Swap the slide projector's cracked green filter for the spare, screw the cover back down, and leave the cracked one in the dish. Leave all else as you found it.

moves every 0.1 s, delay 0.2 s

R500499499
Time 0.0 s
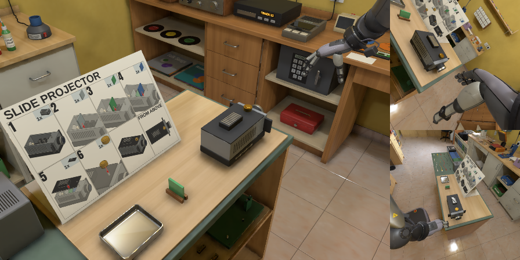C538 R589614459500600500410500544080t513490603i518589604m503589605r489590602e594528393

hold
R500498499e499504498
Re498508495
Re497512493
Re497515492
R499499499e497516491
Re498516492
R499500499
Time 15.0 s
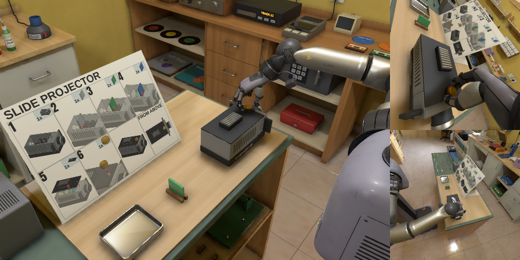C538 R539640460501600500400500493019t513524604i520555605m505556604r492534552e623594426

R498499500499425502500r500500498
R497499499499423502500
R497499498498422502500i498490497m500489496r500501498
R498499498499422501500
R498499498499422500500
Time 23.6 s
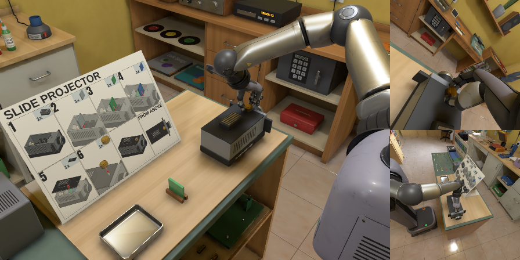C538 R538640460500600500573500568020t513523604i520555605m505556605r492536547e591566430

R501499498500422501500m500498499
R499499497501424501500
R497499497501427502500m500499500e563599482
R494500497501427502500t499514496i499496500m500497500
R496500498501427502500t501511497i499494499e531564478
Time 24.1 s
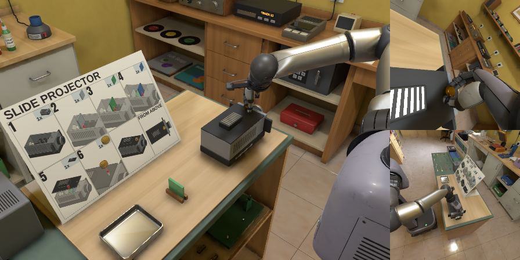C538 R540639460502600498482502598019t512523604i520557605m505554604r492536547e620587428

R498498499502441503500t503510497m500494498e520534483
R498498499502462503500t504510498
Rt505510498
hold
hold
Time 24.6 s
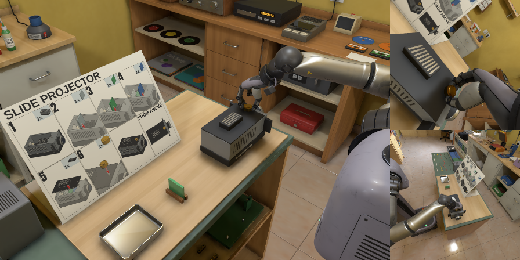C538 R539640460501600500418501557019t510524604i520557605m505555604r492536547e628603422

hold
hold
Rm500496498
R497499497500504501500t501505499i500498499m500498499
R497499497500523501500t500499500i500501500m500501500
R497499497500545501500t500498500i500502500m500502500
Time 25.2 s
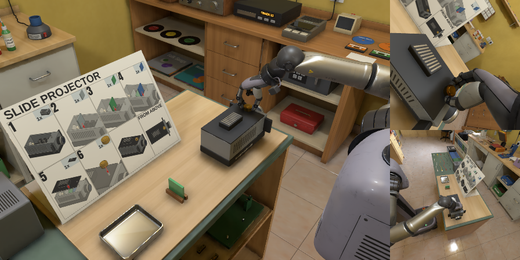C538 R539640460501600500416501554019t511524604i520557605m505554604r492536547e628603422

R497499497500563501500t500497500i500503500m500503500
R498498498501572501500t500496500i500504500m500503500
R498498500502576501500t501494500i500505500m500505500r500499503
R499497500503577501500i500503500m500506500r500498505
R499498500503578500500t502496500m500504500r500498506
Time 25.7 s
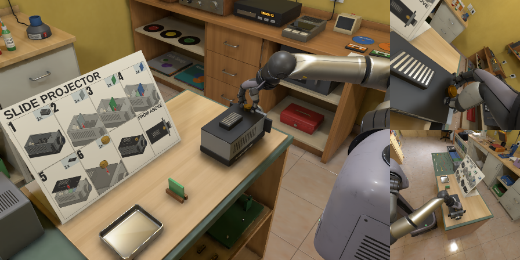C538 R539640459501600498466503594028t511520604i520561605m505559605r492536547e619588428

R498498500502577500500r500499505
R498498499502577500500r500500504
R498498498502577500500e438489503
R498498497501577499500
R499499497501577499500e450500499
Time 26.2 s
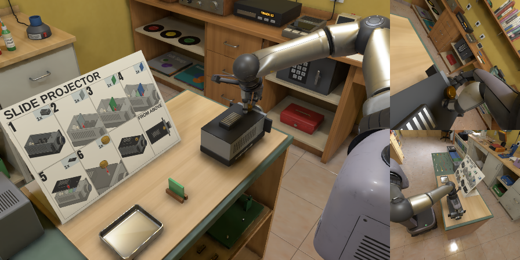C538 R539640460500600499563501578036t513515604i520564605m505564605r492534555e593571432

R499499498500577499500e455498496
R499499498500577500500
R498498498501576500500
R498498498501576500500
R499498499500576500500
